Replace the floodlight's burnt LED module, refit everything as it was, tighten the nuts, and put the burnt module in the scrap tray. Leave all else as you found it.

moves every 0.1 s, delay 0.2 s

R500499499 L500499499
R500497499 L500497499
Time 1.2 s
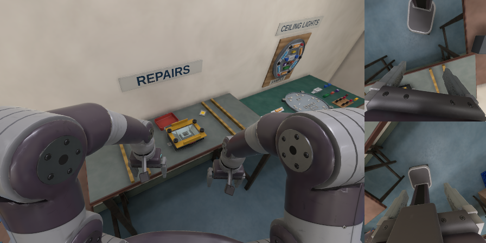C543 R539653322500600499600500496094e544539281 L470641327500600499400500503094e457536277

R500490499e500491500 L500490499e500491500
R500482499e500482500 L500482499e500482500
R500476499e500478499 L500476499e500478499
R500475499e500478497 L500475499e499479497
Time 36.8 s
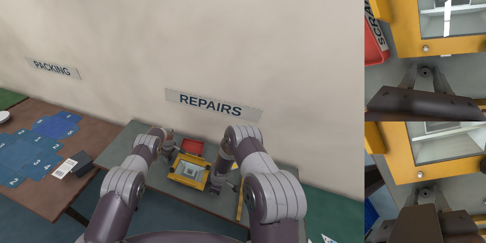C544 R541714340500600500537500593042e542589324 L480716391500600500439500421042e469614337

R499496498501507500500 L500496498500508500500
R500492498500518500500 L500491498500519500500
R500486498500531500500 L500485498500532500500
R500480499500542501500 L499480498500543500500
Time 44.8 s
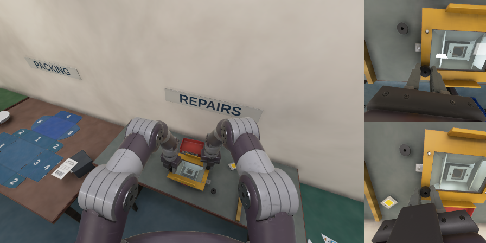C544 R535699367499600500401499512026e539585326 L486700363500600499587499450026e473584326

R499500499500557500500 L500500499500557501500
R499500499501559501500 L500500498500558501500
R500500499501559501500 L500499498500558501500
R500499498500558500500 L500499499500559500500
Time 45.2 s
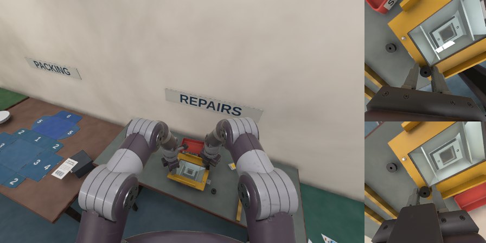C544 R536700367500600500433500574033e539585326 L486701363500600500532500405033e474584326

R500499498499558500500 L499499499500559500500
R500499499500558501500 L499499499500558501500
R500499499500559501500 L500499499500558501500
R500499499500559501500 L500500499500558501500
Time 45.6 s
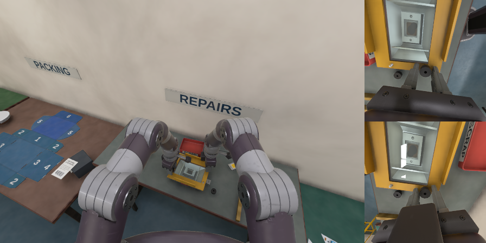C544 R536700367500600500516500599033e539585326 L486701363500600500446500416033e474584326

R500499499500558500500 L500500499500558501500
R500499499500558500500 L500499499500559500500
R499499499500558501500 L500499499500559500500
R499499499500559501500 L499499498500558501500
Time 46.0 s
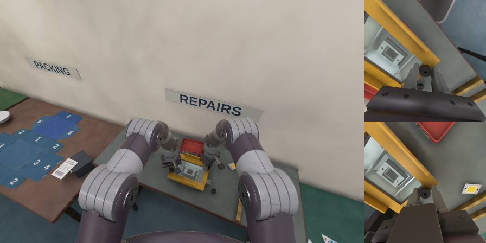C544 R536700367500600500581500558033e539585326 L486701363500600500402500479033e474585326

R500499499500559501500 L500499498500558501500
R500499499500558500500 L500499499500558501500
R500499498500558500500 L500499499500558501500
R500499499501558501500 L500499499500559501500
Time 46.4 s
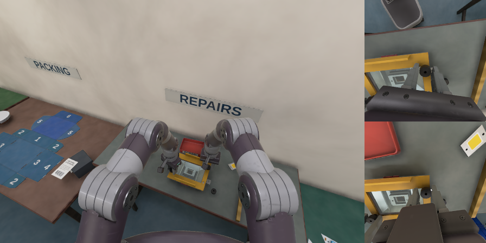C544 R536700367500600500592500462033e539585326 L486701363500600500430500572033e474584326

R500499499501558501500 L499499499500559501500
R500499499500559501500 L499499499500558500500
R499499499500559501500 L500499499500558500500
R499499499500558500500 L500499499501558501500
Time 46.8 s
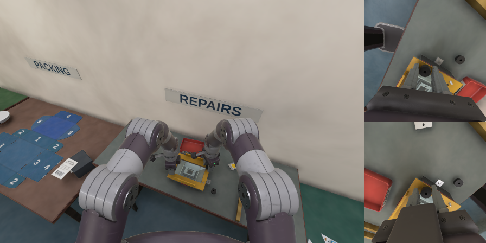C544 R536700367500600500528500404033e539585326 L486701363500600500513500599033e474585326

R500499499500558500500 L500499499501558501500
R500499499500558501500 L500499498500559501500
R500499498501558501500 L500499499500559500500
R500499499500555500500 L500499499500554500500
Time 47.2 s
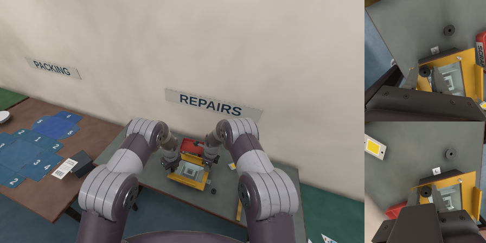C544 R536700367500600500442500419033e539585326 L486701363500600500586500552033e474584326

R500499499500534500500 L499499499500533500500
R500499499500511500500 L499500499500511500500
hold
hold
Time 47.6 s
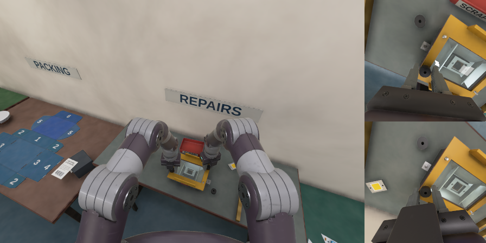C544 R536700367500600500405500469033e539585326 L486701363500600500600500491033e474584326

R499499499500500500467 L500499499500500500467
hold
R500499499
hold
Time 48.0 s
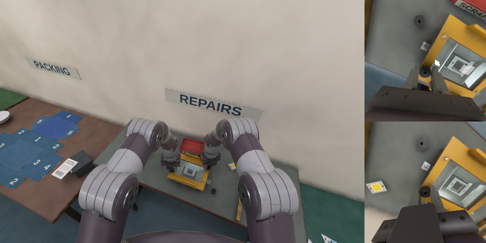C544 R535700367500600500405500469027e539585326 L486701363500600500600500490026e474585326

R500499499501496500500 L500499498500496500500
R500499499501475499500 L500499498500475500500
R500499499501453499500 L500499498500453500500
R500499499501443499500 L500499498500443499500
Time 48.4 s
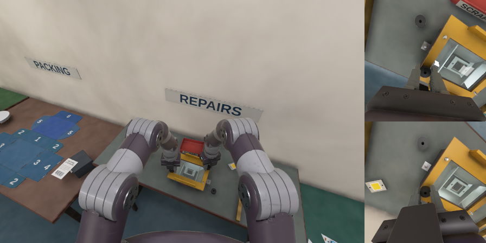C544 R536700367500600500408500462026e539585326 L486701363500600500600500498026e474585326

R501499499501441499500 L500499499500441499500
R501499499501441499500 L501499499500442499500
R501499500501442499500 L501499499501442499500
R501499500501442499500 L501499499501441499500
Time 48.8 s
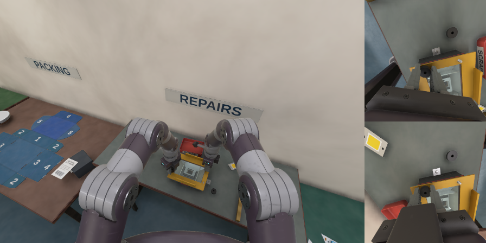C544 R535700367499600499469499405026e540585326 L486701363499600500566501575026e474585326

R501499500501441499500 L501499499501441499500
R501500501501441499500 L501499499501442498500
R501500501502442499500 L501499500502442498500
R501500501502442499500 L501499500502441499500
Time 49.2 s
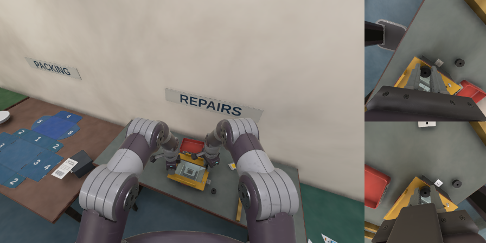C544 R535700367500600499555499416026e540585326 L486701363499600499483501599026e474585326

R501500502502441499500 L501499500502441499500
R500500502501441499500 L501499500502442499500
R500500502501442500500 L501499501502442499500
R500500502501442500500 L501499501501441499500
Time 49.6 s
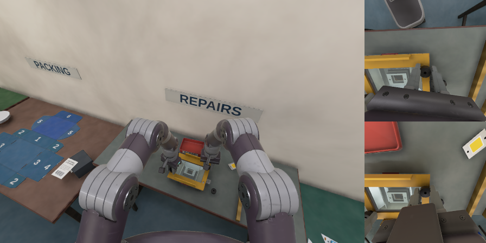C543 R536700367500600499600500491026e540585327 L486701363500600499412500548026e474585326

R499500502501441500500 L500499501501441499500
R499500502501441500500 L500499501501442499500
R499500502501441500500 L500499501501442499500
R498500501501442500500 L500499501501441499500
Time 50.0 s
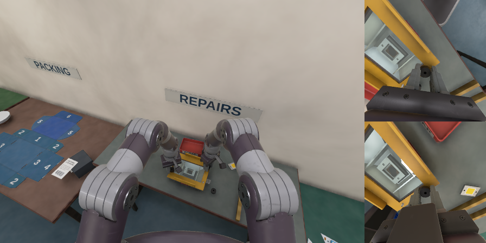C543 R536700367500600499569501572026e539585327 L485701364500600499408500461026e473585327

R498500501501442500500 L499499500501441499500
R498500501501441500500 L499499500501442499500
R498500500501441500500 L499499500501442499500
R498500500501442500500 L499499500501442499500
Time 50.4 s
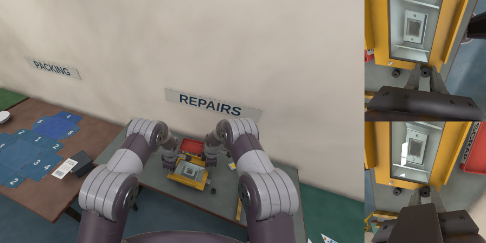C544 R536700367500600499486501599026e539585327 L485701364500600499473499404026e473585326

R498500500501442500500 L499499500501441499500
R498500499501441500500 L499499499501441500500
R499500499501445500500 L499500499501446500500
R499500499501467500500 L499500499501467500500
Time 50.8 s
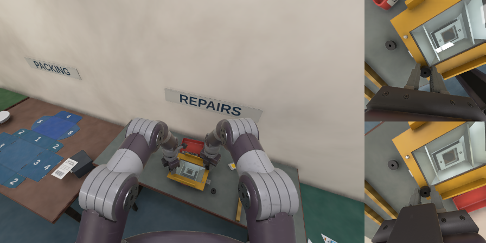C544 R536699367500600499414501551026e539585326 L486701363500600499559499419026e473585326

R499500499501489500500 L499500499502489500500
hold
hold
R499500499501525500510 L499500499501525501510
